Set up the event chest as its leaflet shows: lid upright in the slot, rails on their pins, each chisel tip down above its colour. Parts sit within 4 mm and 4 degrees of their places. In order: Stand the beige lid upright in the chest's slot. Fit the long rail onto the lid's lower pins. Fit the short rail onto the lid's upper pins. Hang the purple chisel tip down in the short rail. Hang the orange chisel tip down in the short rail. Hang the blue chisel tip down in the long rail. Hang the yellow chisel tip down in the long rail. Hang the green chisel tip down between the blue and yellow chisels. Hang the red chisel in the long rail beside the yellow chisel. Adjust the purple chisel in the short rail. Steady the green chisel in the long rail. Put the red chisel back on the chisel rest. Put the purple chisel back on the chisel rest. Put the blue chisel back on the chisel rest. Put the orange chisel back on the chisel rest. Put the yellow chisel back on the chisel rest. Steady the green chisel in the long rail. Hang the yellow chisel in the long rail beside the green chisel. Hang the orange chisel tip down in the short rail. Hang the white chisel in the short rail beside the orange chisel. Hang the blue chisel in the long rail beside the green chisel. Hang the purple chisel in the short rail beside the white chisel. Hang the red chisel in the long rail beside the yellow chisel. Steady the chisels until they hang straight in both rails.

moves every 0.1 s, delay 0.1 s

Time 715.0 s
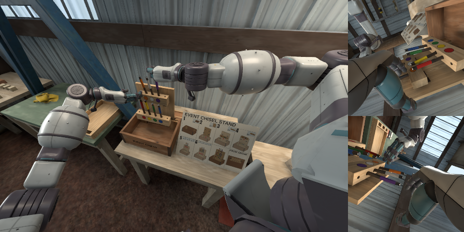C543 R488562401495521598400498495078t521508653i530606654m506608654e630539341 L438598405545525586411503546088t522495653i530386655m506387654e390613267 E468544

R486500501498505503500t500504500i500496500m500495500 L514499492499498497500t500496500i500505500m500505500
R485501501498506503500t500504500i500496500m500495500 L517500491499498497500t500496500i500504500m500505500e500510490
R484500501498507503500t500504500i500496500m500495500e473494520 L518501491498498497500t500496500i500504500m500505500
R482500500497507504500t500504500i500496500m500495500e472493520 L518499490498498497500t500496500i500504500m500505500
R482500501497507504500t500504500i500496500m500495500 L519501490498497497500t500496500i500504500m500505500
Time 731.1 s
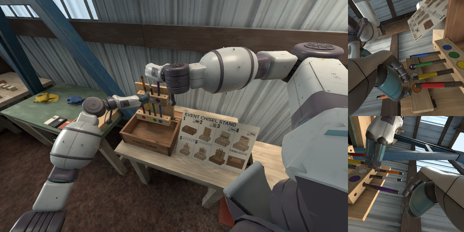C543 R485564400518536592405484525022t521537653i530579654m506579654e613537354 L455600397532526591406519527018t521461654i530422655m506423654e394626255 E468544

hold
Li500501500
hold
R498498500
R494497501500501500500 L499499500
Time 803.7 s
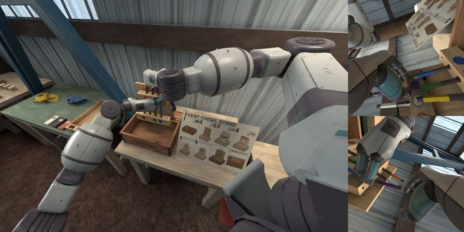C543 R485566394525526593403499526050t521523653i530593655m506593655e608534357 L474601393532526591405516528022t521463653i530421654m506421654e395627255 E468544

hold
hold
R499502500 L499502500499500497500
R499503500 L499503500499500495500
R499504501 L499505500499500496500
R500503501 L500503501
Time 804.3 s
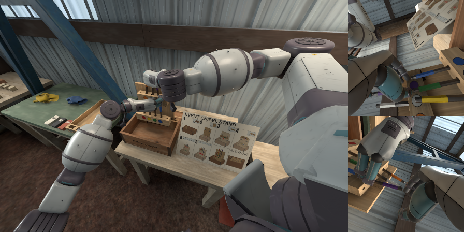C543 R485567394524526593403499525050t521523653i530593655m506593655e608534357 L474602393532526591406518528022t521463653i530421654m506421654e396628254 E468544

R500503500 L500502501
R501502500 L500502499
R502500505 L498501496500501500500
R505499510 L497501492
R507500512 L496501490500501500500t501500500
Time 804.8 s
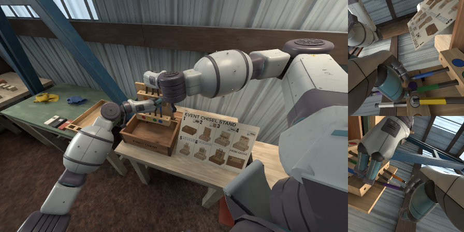C543 R485567394524526593403498525050t521523653i530593655m506593655e608535357 L474603393533526591406520528022t520463653i530421654m506421654e397629254 E468544

R509500510 L497501490
R512501509 L497501491t502501500
R512502508 L497501492
R509502505 L498501495
R503501502
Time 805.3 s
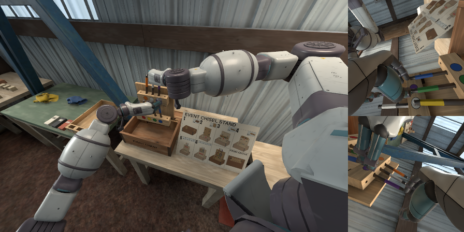C543 R490567399524526593403498525050t521523653i530593655m506593655e614536353 L472603388534526591406520529022t521463653i530421654m506421654e394630249 E468544

R500497501 L500497500
R499494501i500499500 L499493500
R500492501e499493499 L499492500t502500501
R500493500 L500494500t500499500
L501497500
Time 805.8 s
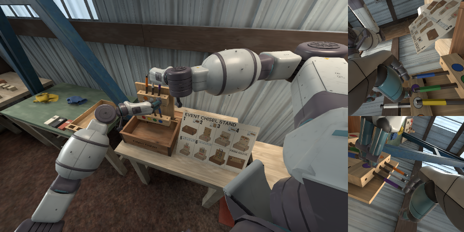C543 R491566400524527593403499525050t521523653i530593655m506593655e615536352 L472602387534526591406520529023t522464653i530421654m506421654e394629249 E468544

Lt499500500
hold
hold
hold
hold
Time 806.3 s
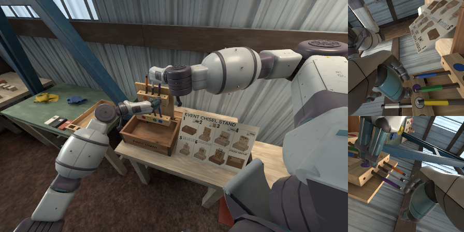C543 R491565400524526593403499525050t521523653i530593655m506593655e615535353 L472601387534526591406520529022t522464653i530421654m506421654e394629250 E468544

L500503499500500502500e495498500
L500506499501500503500e494498499
R500500500 L499507500e497500498
L499506500
hold
hold
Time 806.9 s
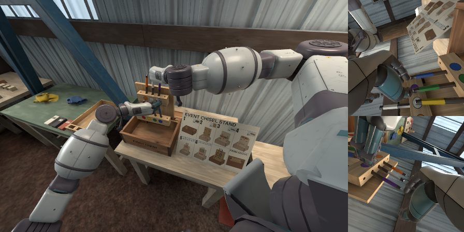C543 R491565400524526593403499525050t521523653i530593655m506593655e615535352 L472603387533525591406517529022t522464653i530421654m506421654e393628249 E468544

hold
hold
hold
hold
hold
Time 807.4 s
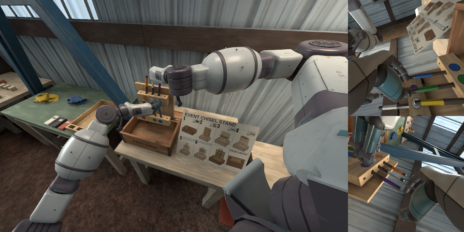C543 R491565400524526593403499525050t521523653i530593655m506593655e615535352 L472603387533526591406517529022t521464653i530421654m506421654e393629249 E468544

hold
Lt500499499
hold
hold
hold
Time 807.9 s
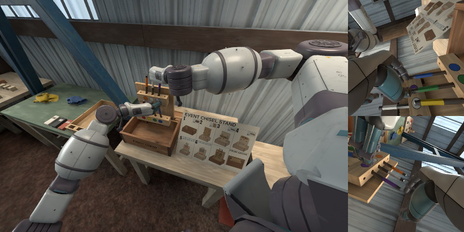C543 R491565400524526593403499525050t521523653i530593655m506593655e615535352 L472603387533526591406517529021t521463653i530421654m506421654e393629249 E468544

Lt500501501
hold
hold
hold
hold
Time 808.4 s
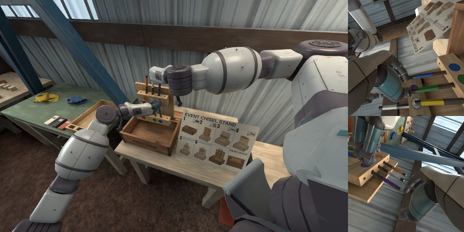C543 R491565400524526593403499525050t521523653i530593655m506593655e615535352 L472603387533526591406517529022t521464653i530421654m506421654e393629249 E468544

hold
hold
hold
hold
hold
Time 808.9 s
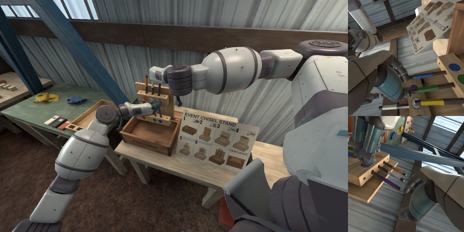C543 R491565400524526593403499525050t521523653i530593655m506593655e615535352 L472603387533526591406517529022t521463653i530421654m506421654e393629249 E468544

hold
hold
hold
hold
hold
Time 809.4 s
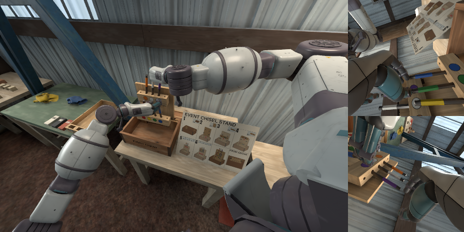C543 R491565400524526593403499525050t521523653i530593655m506593655e615535352 L472603387533526591406517529022t521464653i530421654m506421654e393629249 E468544

hold
L500497500
L500495500
hold
hold
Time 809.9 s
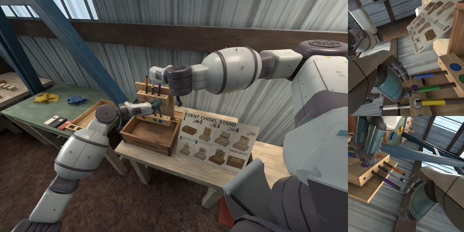C543 R491565400524526593403499525050t521523653i530593655m506593655e615535352 L472602387533526591406517529022t521464654i530421654m506421654e392628249 E468544

hold
R500501500 L500501500500500501500
R500502500 L500501500500501501500
R500503500
R500503501 L500501500500501500500
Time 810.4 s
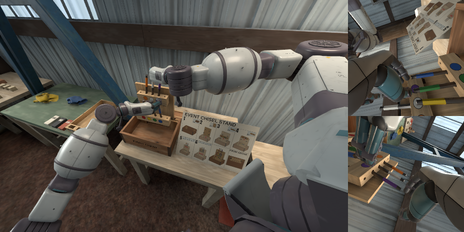C543 R491565400524526593403499525050t521523653i530593655m506593655e615535353 L472602387533526591406516530022t521464654i530421654m506421654e392628249 E468544

R500503501
R501503500 L500501501
R501503500
R501503500
hold
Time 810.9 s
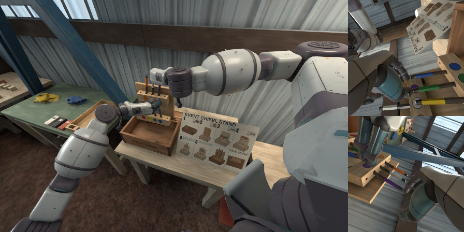C543 R491567400524526593403498525050t521523653i530593655m506593655e615536352 L472603387534526590406516531022t521464654i530421654m506421654e392628250 E468544

R500501500
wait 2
L501503500
L501504500
L501504500
L500501502
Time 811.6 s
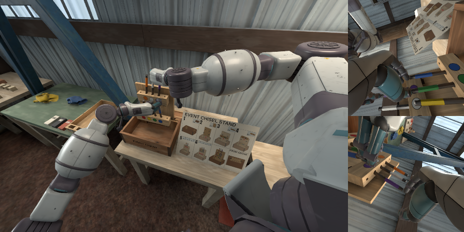C543 R491567400524526593403499525050t521523653i530593655m506593655e615536352 L472604387534526590406516531022t521464653i530421654m506421654e393628249 E468544

L503501510500498499500
L507500518500496499500
L508500518
L505500512499497500500
L501501505t502500499
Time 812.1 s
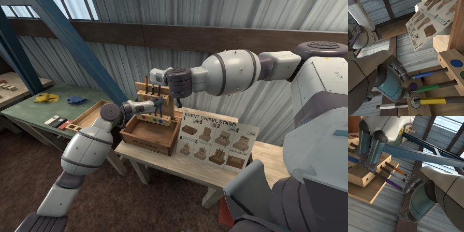C543 R491567400524526593403499525050t521523653i530593655m506593655e615536353 L474603392531525592405517528022t520463653i530421654m506421654e396628253 E468544

hold
hold
R500501500 L500501500t502500500
R500502501 L499501497
R498503500 L498501493t502500501
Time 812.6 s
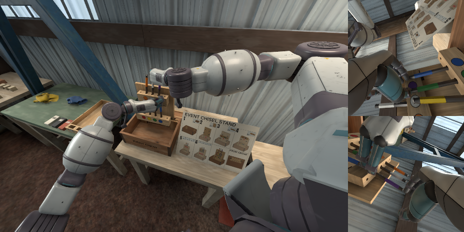C543 R491567400524526593403499525050t521523653i530593655m506593655e615536353 L474603393530526592405517526022t521463652i530421654m506421654e396628254 E468544

R489501495 L498501493
R481499491 L498501495
R483499493i501501500
R491498498 L498500500
R499495500 L500496501
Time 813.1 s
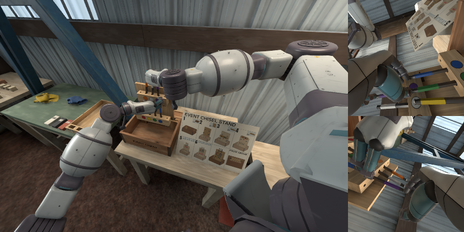C543 R486567397524526593403498525050t521523653i529592655m506593654e610536356 L473603391530526592405517526022t521463653i530421654m506421654e395628252 E468544

R502492500 L502493500
Re500494499
R500497500 L500497500t499500500
hold
hold
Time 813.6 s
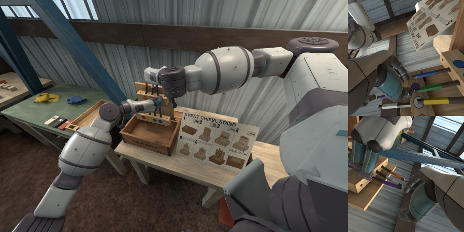C543 R486565397524526593403499525050t521523653i530593655m506593655e609534356 L473601390530526592405517526022t523463653i530421654m506421654e394628252 E468544

hold
hold
L501500500
L501500500
hold
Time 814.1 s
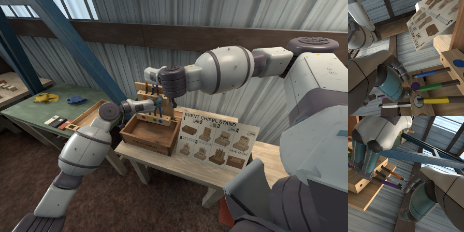C543 R486565397524526593403499525050t521523653i530593655m506593655e609534356 L473601391530526592405517526022t522463653i530421654m506421654e394627252 E468544

hold
L498497501t500498500i500501500m500501500
L496494501t500496500i500505500m500505500
L493495502500499499500
L491498503500498499500t500494498i500503499m500501499
L488500504500497499500t499499500i500501500m500501500
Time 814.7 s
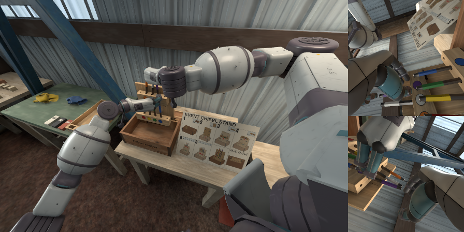C543 R486565397524526593403499525050t521523653i530593655m506593655e609534356 L472599391529526592405518525015t522460653i530425655m506425654e393627253 E468544

L486500505500497499500t500497500i500502500m500501500
L485501506499497498500t500493498i500506498m500503499
L485502506499497498500t500501500i500499500m500500501
L485501506500497498500i500498501m500499501
L486501505500497498500t499507502i500494502m500497501
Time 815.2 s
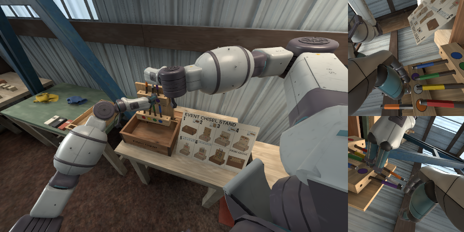C543 R486565397524526593403499525050t521523653i530593655m506593655e609534356 L465600394525526593404520520005t522454652i530429653m506426654e393627252 E468544

L488501504500497499500
L490501503499497499500t500503500i500498500
L493502502
L496502502
L498505501
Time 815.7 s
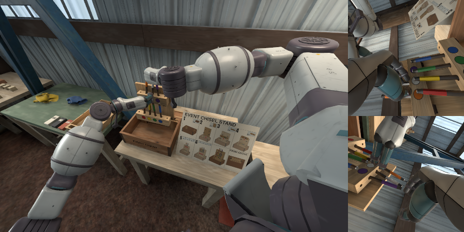C543 R486565397524526593403499525050t521523653i530593655m506593655e609534356 L459600396522526594404523516017t521461653i530423655m506424655e392627250 E468544

L499506501
L500505500
hold
hold
hold
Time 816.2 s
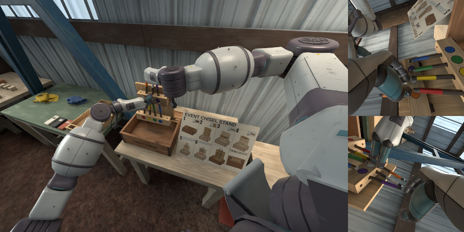C543 R486565397524526593403499525050t521523653i530593655m506593655e609534356 L459602396522526594404523516017t521461653i530423655m506423655e393628250 E468544

hold
hold
L499501500
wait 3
R499498501500501501500t500501500i500499500m500498500
R497496502t501503500m500499500
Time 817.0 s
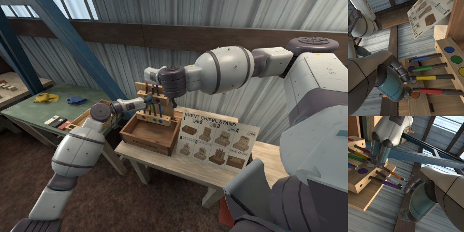C543 R486565397524526593403499525050t521523653i530593655m506593655e609534356 L458602396522526594404523516017t521461653i530423655m506423655e393628250 E468544

R493496504499502502500i500498500
R489497505499502503500t500502500i500498500m500497500
R486500507499502503500t500499500i499500500m500499500
R485501508499503504500t500502500i500499500m500499500
R484502509499504504500t500501500i500499500m500499500
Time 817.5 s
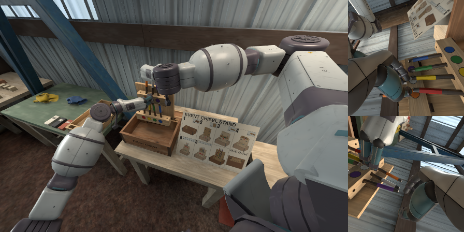C543 R481564400526529592404495529045t521525653i530591654m506590654e604533359 L458602396522526594404523516017t521461653i530423655m506423655e393628250 E468544

R483501509499504504500t500504500i500495500m500495500
R482501510500503504500t500504500e478498509
R483501510500503505500t500504500i500495500m500495500
R484502509499503505500t500504500i500495500m500496500
R486502508499503504500t500504500i500495500m500495500
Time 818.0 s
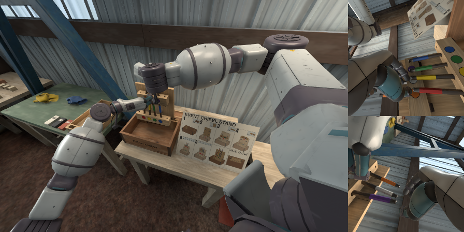C543 R473565405530532590407487535035t522530653i530585654m506585654e593533364 L458602396522526594404523516017t521461653i530423655m506423655e393628250 E468544

R488501506499503503500t500504500i500496500
R490501505500502502500t500504500i500496500m500497500
R494501503500501502500t499500500i501500500m500499500
R497502502t500502500i500498500m500499500
R499503500t500501500i500499500
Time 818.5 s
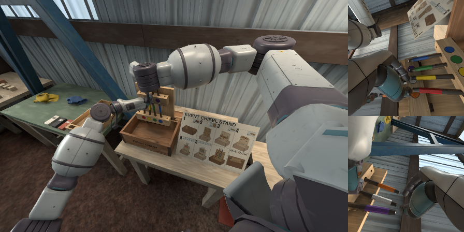C543 R468566408532535588409484539026t521534653i530580655m506580654e586534366 L458602396522526594404523516017t521461653i530423655m506423655e393628250 E468544

R500505500
R500504500t500503500i500499500m500499500 L500500500
Rt500501500
Ri500501500
R500500500i500501500
Rt500502500i500499500m500499500 L500500500500499500500
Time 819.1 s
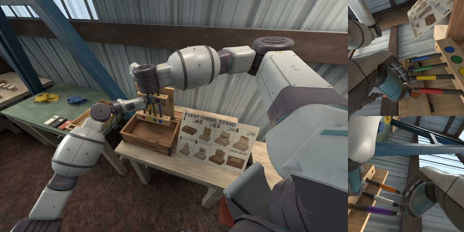C543 R468567408532535588409484539022t522536653i530579655m506579654e586535367 L458602396522526594404523516017t521461653i530423655m506423655e393628250 E468544

R500501499500500501500t500503500i500498500 L500500500500498499500
R499501499501500502500t500501500i500499500 L501500499500497498500
R499500499501500502500
R499500499 L500501499
Le496498500
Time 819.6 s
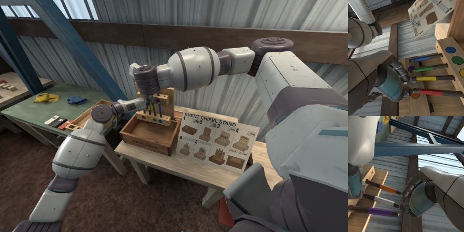C543 R467567407531534589410481539020t522538653i530578655m506578654e586536367 L458602396519526595404524513017t521461653i530423655m506423655e393629249 E468544

Re499497500
hold
hold
hold
hold
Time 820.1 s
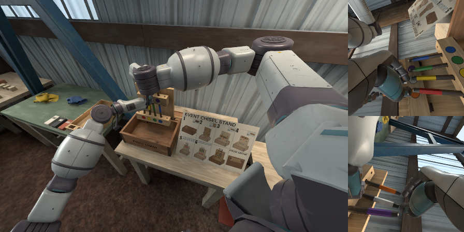C543 R467567407531534589410481539020t522538653i530578655m506578654e586535367 L458603396519526595404524513017t521461653i530423655m506423655e392628249 E468544

R500501500499500499500 L500501500
R499502500499500497500 L500503500499500499500
R499503500 L500504500
R498503499 L498503501500500500500t500501500i500498500m500498500
R491501494500497501500 L489502505501504503500t500502501m500497500
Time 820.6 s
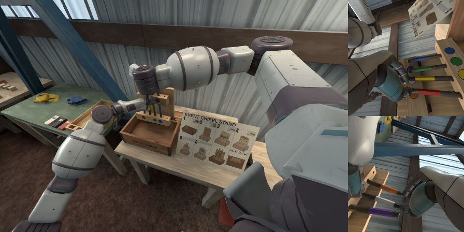C543 R467568407532534588409484539020t522538653i530578655m506578654e585535367 L458604396520526594404525513017t521461653i530423655m506423655e393629248 E468544

R482500490500495501500t500501500 L480500509502507505500t501503501i500498500
R484499492500496501500 L482498508t502504501
R491499497 L492499504500502501500
R499495500i500499500 L499495501t502502500
R502491500e502493499 L501491500
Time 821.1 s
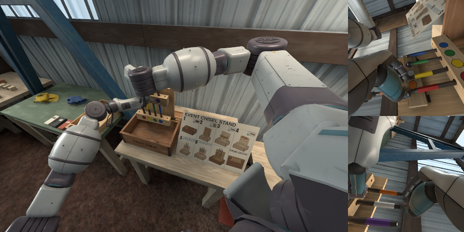C543 R462568404527535590408483535019t521539653i530578655m506578654e582535368 L453603398525526593404521520023t520464654i530421655m506421655e392626251 E468544

R502489500 L501490500
R500491500 L500492500t500499500
Ri500501500 L500497500
hold
Lt499499500
